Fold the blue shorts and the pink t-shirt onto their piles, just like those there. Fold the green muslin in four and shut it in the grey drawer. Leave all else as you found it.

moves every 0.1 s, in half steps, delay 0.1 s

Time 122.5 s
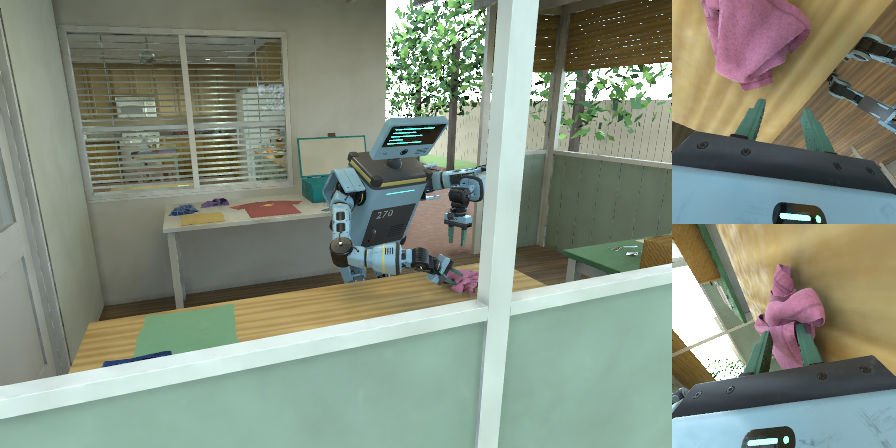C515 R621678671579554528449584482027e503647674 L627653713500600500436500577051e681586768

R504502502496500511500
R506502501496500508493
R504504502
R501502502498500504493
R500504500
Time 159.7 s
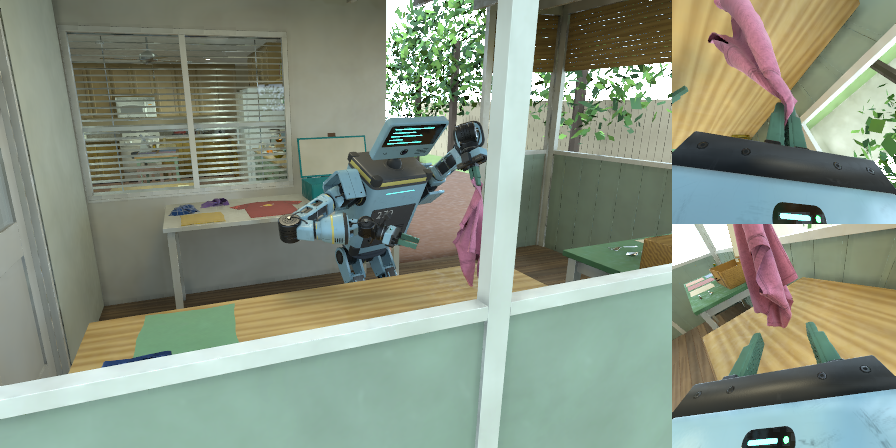C515 R577638668592526470469500405060e449625686 L627578654509585448562454436003e646553754

hold
hold
hold
hold
hold
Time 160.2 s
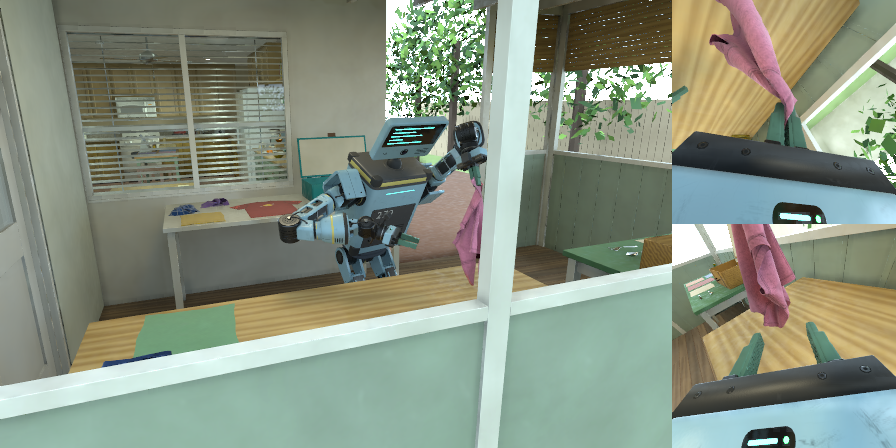C515 R577638668592526470469500405060e449625686 L627578654509585448562454436003e646553754

hold
hold
hold
hold
hold
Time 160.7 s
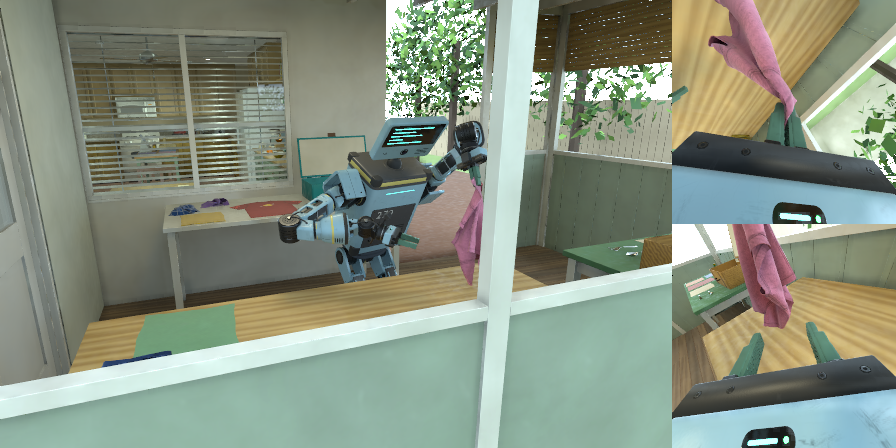C515 R577638668592526470469500405060e449625686 L627578654509585448562454436003e646553754

hold
hold
hold
hold
hold
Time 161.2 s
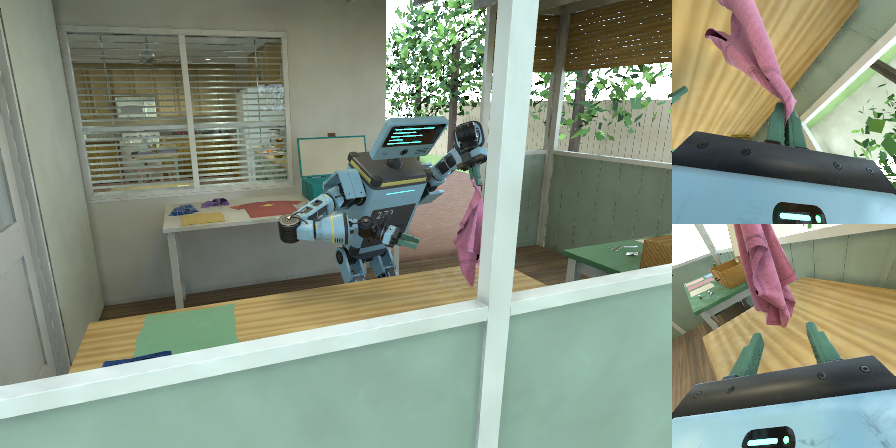C515 R577638668592526470469500405060e449625686 L627578654509585448562454436003e646553754

hold
hold
hold
hold
hold
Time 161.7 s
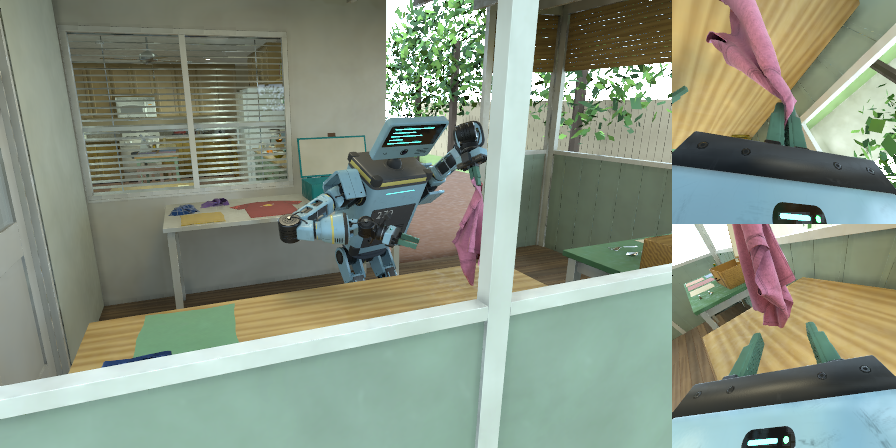C515 R577638668592526470469500405060e449625686 L627578654509585448562454436003e646553754

hold
hold
hold
hold
hold
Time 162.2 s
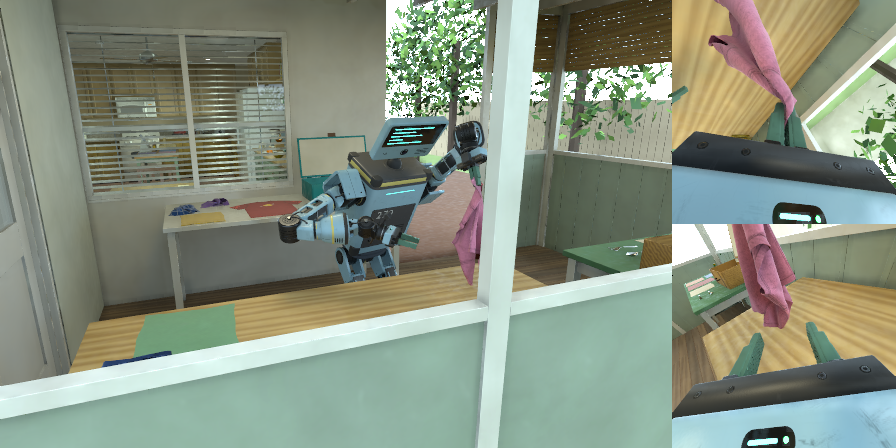C515 R577638668592526470469500405060e449625686 L627578654509585448562454436003e646553754

hold
hold
hold
hold
hold
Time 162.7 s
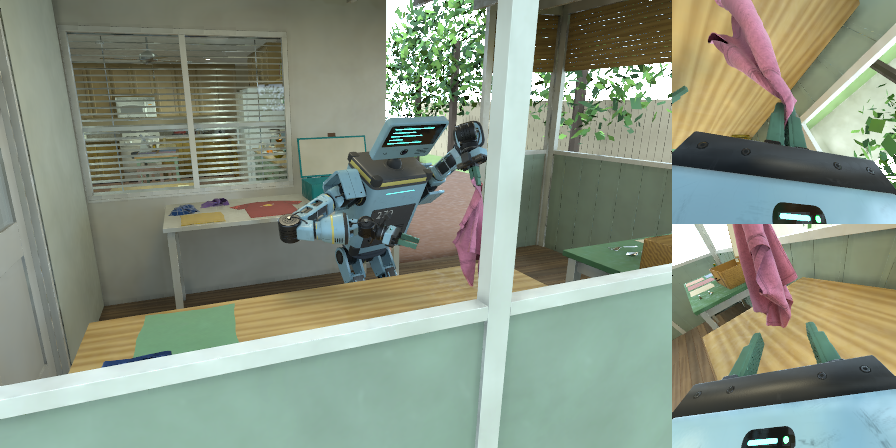C515 R577638668592526470469500405060e449625686 L627578654509585448562454436003e646553754

hold
hold
hold
hold
hold
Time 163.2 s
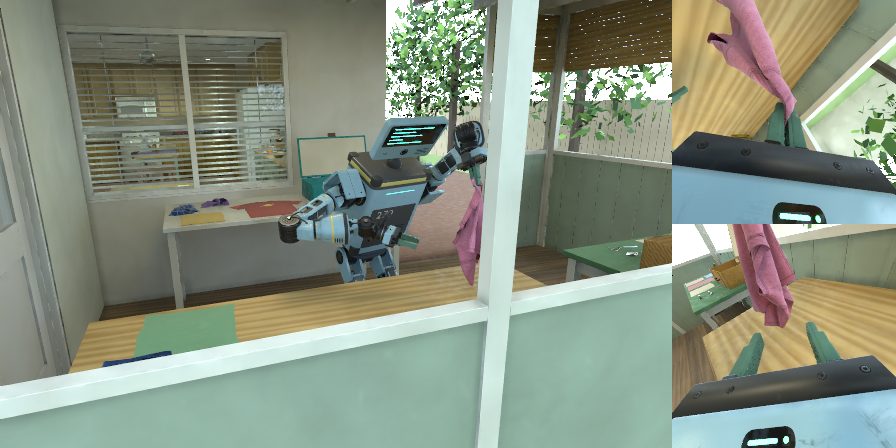C515 R577638668592526470469500405060e449625686 L627578654509585448562454436003e646553754

hold
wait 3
R505500493500496500500
R510502487499492498497
R515502480499490496500
R515502477500488497500
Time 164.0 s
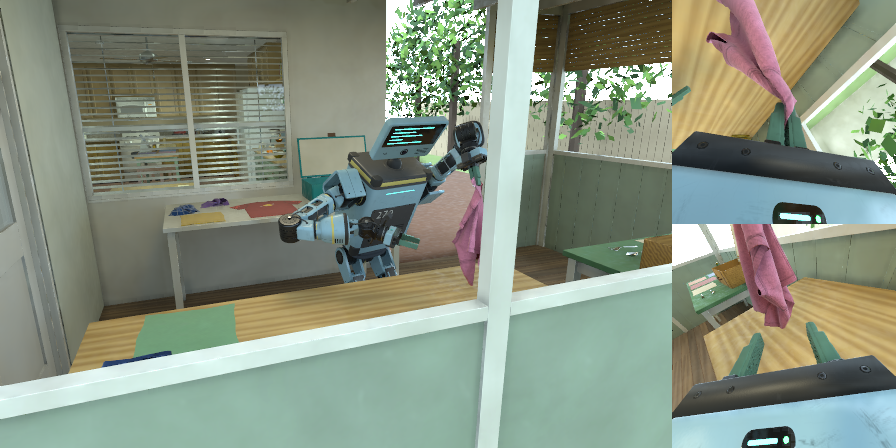C515 R578639666593525474473500404057e451624685 L627578654509585448562454436003e646553754

R518500475499486496500
R518500475499486496500
R516500479499488496500
R513500481500490497500
R513502484500490497497
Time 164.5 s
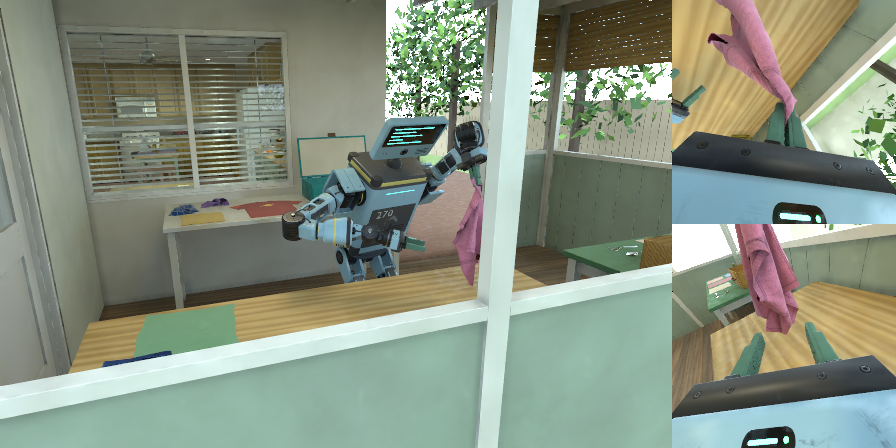C515 R583639659597521485485501401057e455619680 L627578654509585448562454436003e646553754

R513500484499490498500
R513500487499492498500
R509500485499494498500
R506502485500494497500e523450481
R507500486500494497500e524456483
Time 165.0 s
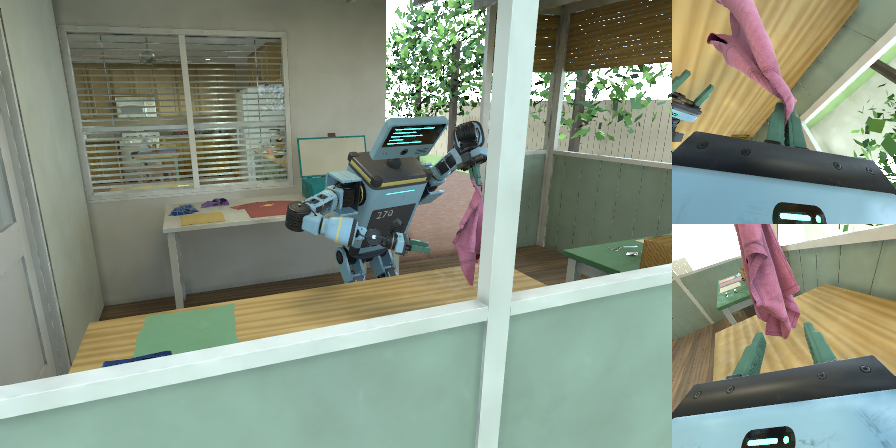C515 R586638655598518492492500400054e461605674 L627578654509585448562454436003e646553754

R510502484500492500497e526464484
R516502479500488497500e538462480
R521502472500484497500e552460475
R524502470500484497500e553468477
R525500474500484497500e550482479
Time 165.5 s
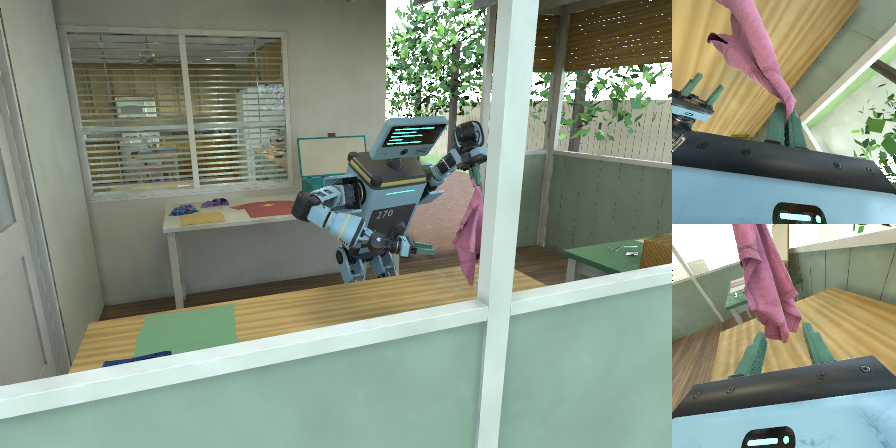C515 R590638649599515504504500400051e472595668 L627578654509585448562454436003e646553754

R528502477500484497500e553498480
R533498478501484494497e554504481
R540496480501482494500e556512483
R543500480502482496500e561516483
R543498483502484496500
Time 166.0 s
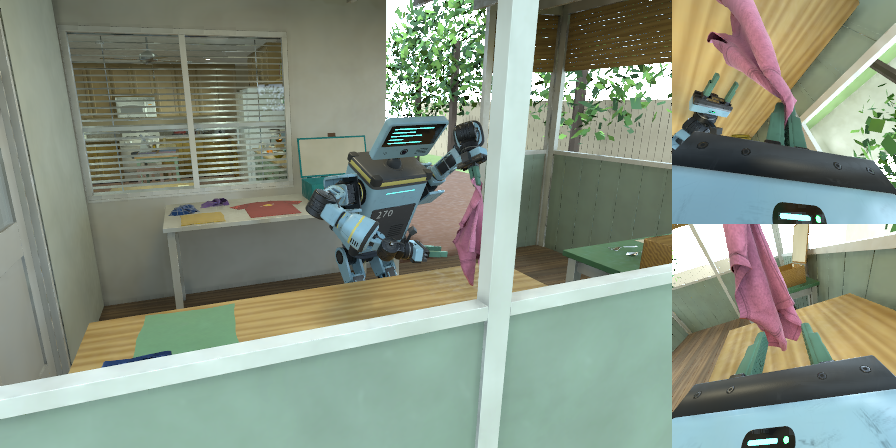C515 R600638643597511520520500402048e488597663 L627579654509585448562454436003e646553754

R540496485500486497497
R532496489500490497500
R522498492500494497500
R512500495500496500500
hold
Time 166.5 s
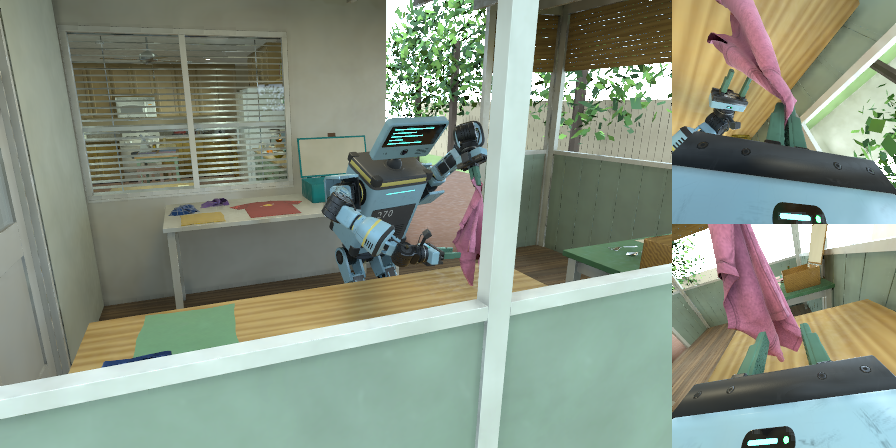C515 R608637640595509531531500405045e500598661 L627578654509585448562454436003e646553754

hold
R507500502
R517500504500500500497
R526500510
R530500512500502500496 L500500500
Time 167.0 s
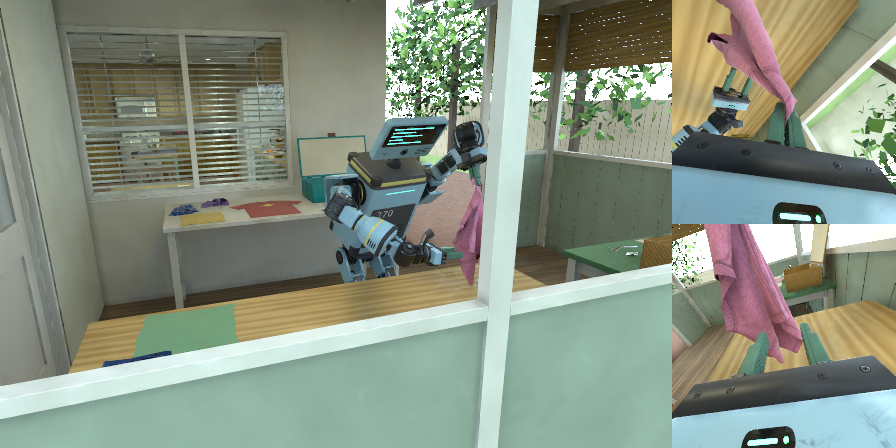C515 R611637640595509531531500405042e502599661 L627578654509585448562454436003e646553754

R531500513
R534500513
R536498512
R534498513500500500497
R531500513
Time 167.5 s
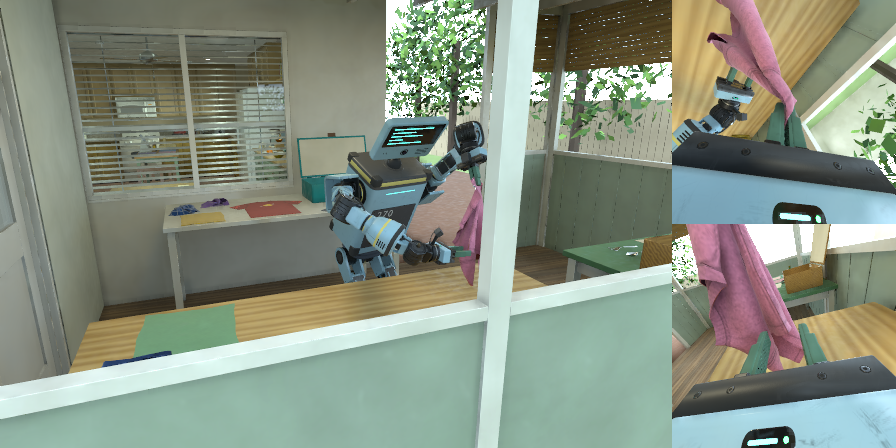C515 R621637644595509531531500405037e508600661 L627578654509585448562454436003e646553754

R527500511
R519500508
R512500505500500500491
R508500504
hold
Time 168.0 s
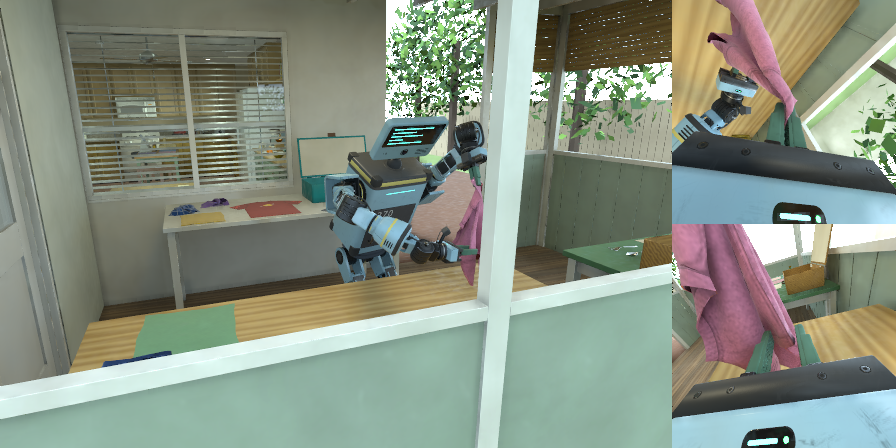C515 R626637646595509531531500405028e512600662 L627578654509585448562454436003e646553754

hold
R500500500500500500492
hold
R501500502
hold
